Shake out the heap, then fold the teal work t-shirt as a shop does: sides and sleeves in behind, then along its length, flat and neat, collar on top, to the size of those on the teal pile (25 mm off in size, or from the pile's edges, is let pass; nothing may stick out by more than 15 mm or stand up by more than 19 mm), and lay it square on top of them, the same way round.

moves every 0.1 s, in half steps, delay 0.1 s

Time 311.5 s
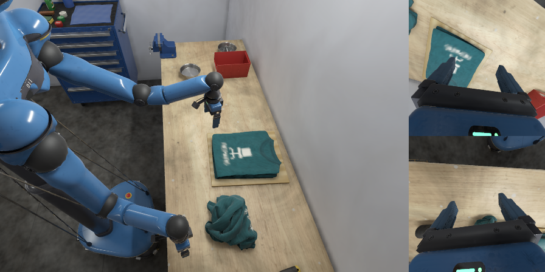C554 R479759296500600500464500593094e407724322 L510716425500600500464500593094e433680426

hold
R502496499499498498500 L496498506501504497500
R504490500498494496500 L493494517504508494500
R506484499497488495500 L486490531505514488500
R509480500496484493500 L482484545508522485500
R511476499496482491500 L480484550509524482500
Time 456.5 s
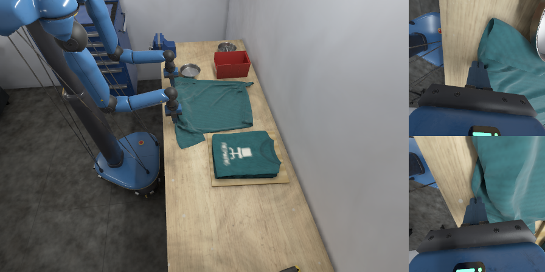C554 R458777470503600500599497513003e380716446 L448777553504600501599496513002e365716552

R488456495501500488500 L488456503502502490500
R493456495501500488500 L492456502501502488500
R497458495501500488500 L495458503501500488500
R497458495503500488500 L495458503503498488500
R496458493503500488500 L493458504503500488500
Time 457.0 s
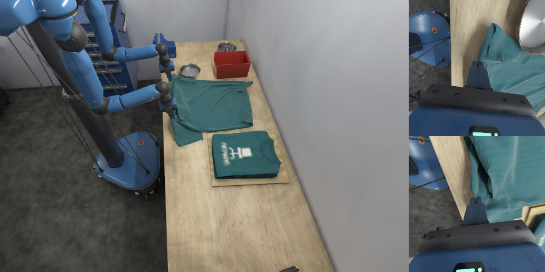C554 R456765469515599502598485513003e371716444 L445765553514599502598486512002e357716552

R494458492501500488500 L493456504502500486500
R494456492500500487500 L493456504500500487500
R496456491502500486500 L494456505501500488500
R498456492502500486500 L494456505503500488500
R500456491501500488500 L495456504502500486500
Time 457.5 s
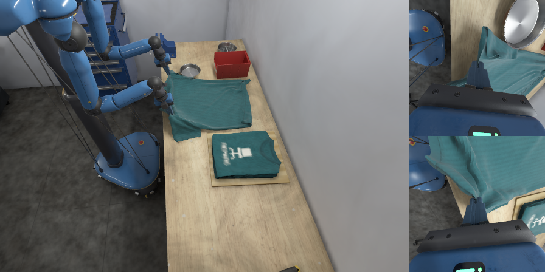C554 R454753467527596504595473513003e364715442 L443753554526596503596474512002e350715552

R500456491501500488500 L497456504502500486500
R499456489502500486500 L498456505503500488500
R501456488502500486500 L496458506501500488500
R502464490502500490500 L496464506502500490500
R499476494499500494500 L500474504501500493500
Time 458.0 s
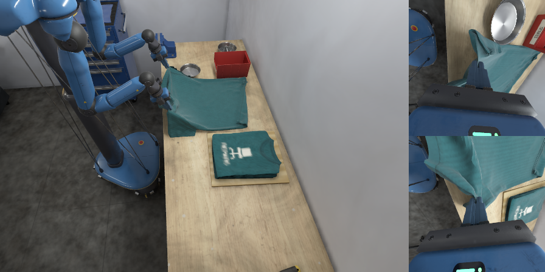C554 R454740464539592506591460512003e359714441 L442740556539592505591461512002e344714552

R500488496 L501488502500500496500
R502496499
L500500500
hold
hold
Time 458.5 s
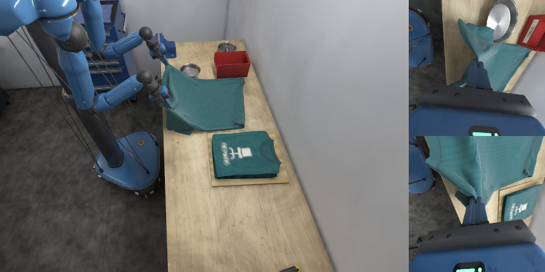C554 R455738463541591505590459513003e359714441 L442737556541591505590458512002e344714552

hold
hold
hold
hold
hold
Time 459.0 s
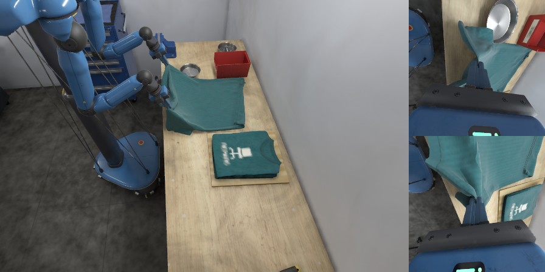C554 R455738463541591505590459513003e359714441 L442737556541591505590458512002e344714552

hold
hold
hold
hold
hold
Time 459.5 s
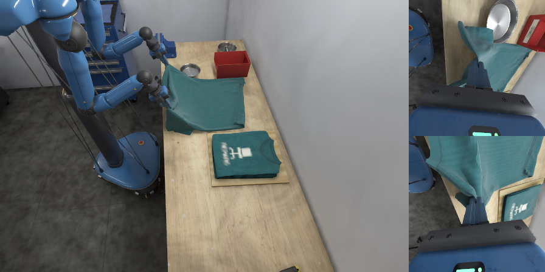C554 R455738463541591505590459513003e359714441 L442737556541591505590458512002e344714552

hold
hold
hold
hold
R511486499502500495500 L512486501502500495500
R524470499502502490500 L523470502502500490500
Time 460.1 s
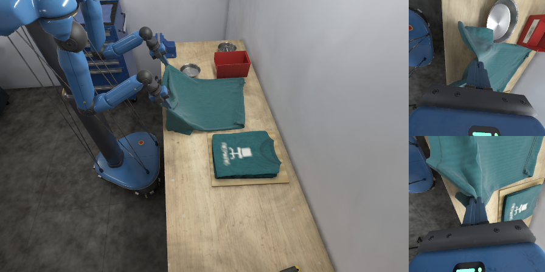C554 R455738463541591505590459513003e359714441 L442737556541591505590458512002e344714552

R538454499501502484500 L538454504502500486500
R548442499502500481500 L549442505502500481500
R553436499503500479500 L551436504503500479500
R553434499503500479500 L549436505503500479500
R548434499503500479500 L548434503503500479500
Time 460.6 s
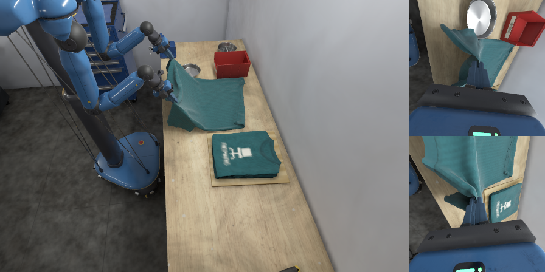C554 R465725463554584507583446511003e366715443 L453725557554584507583446511002e352715552

R547432497503500479500 L546432504503498479500
R547432497503500479500 L546432504503498479500
R546432498503500479500 L546432504503500479500
R545432496503500479500 L544434503503500479500
R543432497503500479500 L542432504504500480500
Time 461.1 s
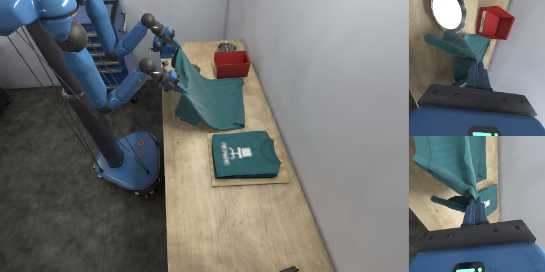C554 R478706462569572510571430509003e378716446 L466706558569571510571430509002e364716552

R541430498502502481500 L542430504503500483500
R540430496501502484500 L539430503501500484500
R542430495502500486500 L539432503502500486500
R542430495502500486500 L540432505502500486500
R540430496502500486500 L539430503502500486500
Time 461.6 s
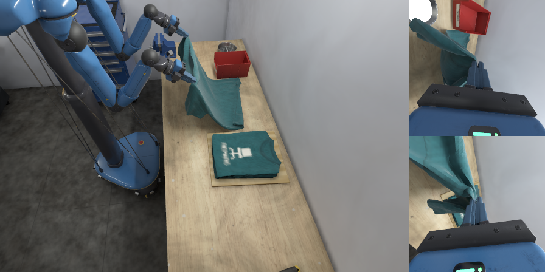C554 R490687462580559511559419507003e393714448 L477687559580560511559420508002e380714552

R538430495501500488500 L538428504503500488500
R538428495501500488500 L538428504503500488500
R538428495502500486500 L535428503500500487500
R535428494502500486500 L535428503500500487500
R530426494502500486500 L533428504502500486500
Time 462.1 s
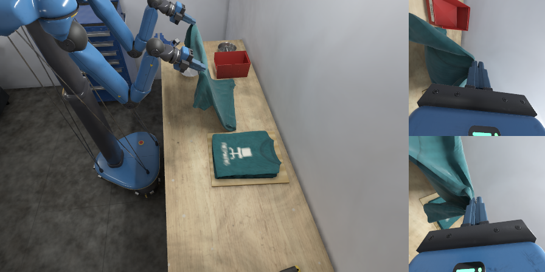C554 R501668460586549512549413506003e411708449 L488668560586549512549413506002e398709553

R529424495502500486500 L530426503502500486500
R529426495502500486500 L527424500502500486500
R527426496501500488500 L525426501503500488500
R524424495501502488500 L523426502503500488500
R522424496501502488500 L522424500501500488500
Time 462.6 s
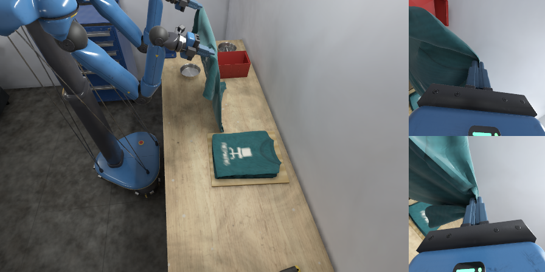C554 R510648459592538513538408505003e427700449 L497648561592538512538408505002e414700553

R521426497502500490500 L521424501502500490500
R520422495502500490500 L520422499502500490500
R519422493502500490500 L518424500500500491500
R517422494499500489500 L517422498500500491500
R516422497499500489500 L515422499502498490500
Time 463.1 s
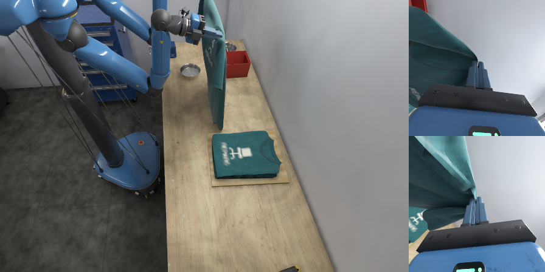C554 R516627458595529513529404503003e442687449 L503627561595530512530405504002e429687553

R513420496502500490500 L514420497502498490500
R512424497502500490500 L513424498502500490500
R509436496500500491500 L508436498502500490500
R505454497 L504454500
R502476499501500497500 L502476499
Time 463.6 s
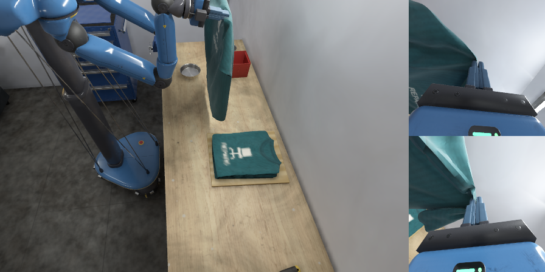C554 R520607457597521513521402503003e453673449 L507607560597522513522402503002e440673553

R498492501 L500492500
hold
hold
hold
hold
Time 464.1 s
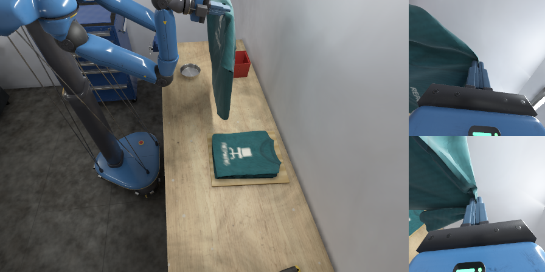C554 R520604457597520513520402502003e454671449 L508604560597521513521402503002e441671552

R499498498
hold
R496498497
R497498499
hold
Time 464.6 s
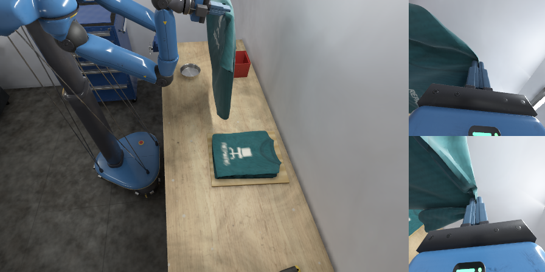C554 R520604457597520513520402502003e454671448 L508604560597521513521402503002e441671552

hold
hold
hold
hold
hold
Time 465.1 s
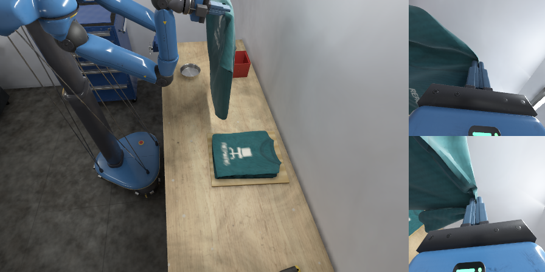C554 R520604457597520513520402502003e454671448 L508604560597521513521402503002e441671552

hold
hold
hold
hold
hold
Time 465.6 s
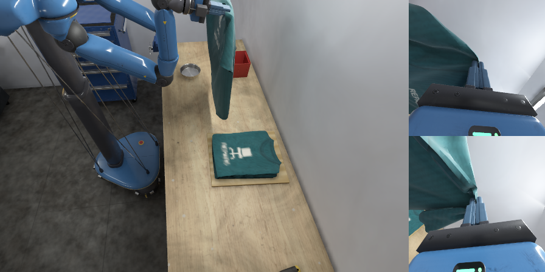C554 R520604457597520513520402502003e454671448 L508604560597521513521402503002e441671552

hold
hold
hold
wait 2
R460528491 L459528498
R428552484 L427552496
